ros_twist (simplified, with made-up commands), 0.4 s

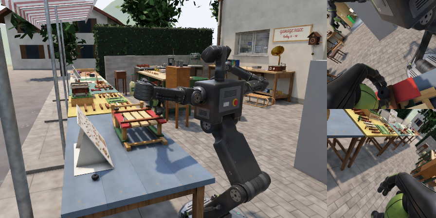R 383 -381 271, 1 0 -100, 99 10 1, 42, tips 15 18 124, 24 75 125, 6 75 125, -10 40 66, -22 39 60. L 285 273 189, 0 0 -100, 9 100 0, 24, tips 16 -26 124, 24 -65 126, 6 -66 125, -10 -43 56, -22 -42 51. Base. Camera -894 1112 592, 78 -58 -25, -60 -80 0

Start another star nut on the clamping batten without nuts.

right_twist: {linear: {x: -0.001, y: 0.000, z: 0.000}, angular: {x: 0.00, y: 0.00, z: 0.00}}
right_gripper: {position: 0.042}
right_thumb: {thumb_x: 0.000, thumb_y: 0.000, thumb_z: 0.000}
right_index: {index_x: 0.000, index_y: 0.000, index_z: 0.000}
right_middle: {middle_x: 0.000, middle_y: 0.000, middle_z: 0.000}
right_ring: {ring_x: 0.000, ring_y: 0.000, ring_z: 0.000}
right_little: {little_x: 0.000, little_y: 0.000, little_z: 0.000}
left_twist: {linear: {x: -0.001, y: 0.000, z: -0.016}, angular: {x: 0.02, y: 0.00, z: -0.28}}
left_gripper: {position: 0.010}
left_thumb: {thumb_x: 0.000, thumb_y: 0.000, thumb_z: 0.000}
left_index: {index_x: 0.000, index_y: 0.000, index_z: 0.000}
left_middle: {middle_x: 0.000, middle_y: 0.000, middle_z: 0.000}
left_ring: {ring_x: 0.000, ring_y: 0.000, ring_z: 0.000}
left_little: {little_x: 0.000, little_y: 0.000, little_z: 0.000}
cmd_vel: {linear: {x: 0.000, y: 0.000}, angular: {z: 0.000}}
